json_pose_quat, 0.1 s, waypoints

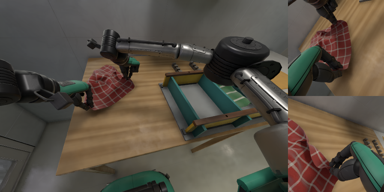R 619 -54 831, 2 0 -100, 78 -62 1, 0, tips 15 36 125, 24 48 125, 6 48 124, -10 41 58, -21 40 53. L 460 119 835, -1 0 -100, -86 52 1, 0, tips 15 -37 126, 25 -51 126, 6 -52 126, -10 -43 56, -22 -42 51. Base. Head -14 33. Camera 210 -21 1152, 62 -20 -76, -23 -97 7
{"right": {"position": [0.619, -0.054, 0.831], "rotation": [0.004, 0.900, 0.435, 0.008], "gripper": 0.000, "thumb": [0.015, 0.036, 0.125], "index": [0.024, 0.048, 0.125], "middle": [0.006, 0.048, 0.124], "ring": [-0.010, 0.041, 0.058], "little": [-0.021, 0.040, 0.053]}, "left": {"position": [0.460, 0.119, 0.835], "rotation": [0.003, 0.492, -0.870, -0.003], "gripper": 0.000, "thumb": [0.015, -0.037, 0.126], "index": [0.025, -0.051, 0.126], "middle": [0.006, -0.052, 0.126], "ring": [-0.010, -0.043, 0.056], "little": [-0.022, -0.042, 0.051]}, "base": [0.000, 0.000, 0.000], "head": [-0.240, 0.580]}

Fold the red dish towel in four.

{"right": {"position": [0.623, -0.080, 0.836], "rotation": [0.006, 0.853, 0.523, 0.005], "thumb": [0.016, 0.048, 0.121], "index": [0.022, 0.042, 0.123], "middle": [0.006, 0.045, 0.122], "ring": [-0.011, 0.042, 0.056], "little": [-0.021, 0.041, 0.052]}, "left": {"rotation": [0.002, 0.491, -0.871, -0.003], "gripper": 0.001, "thumb": [0.017, -0.055, 0.120], "index": [0.022, -0.043, 0.123], "middle": [0.006, -0.045, 0.123], "little": [-0.021, -0.042, 0.051]}, "head": [-0.238, 0.580]}
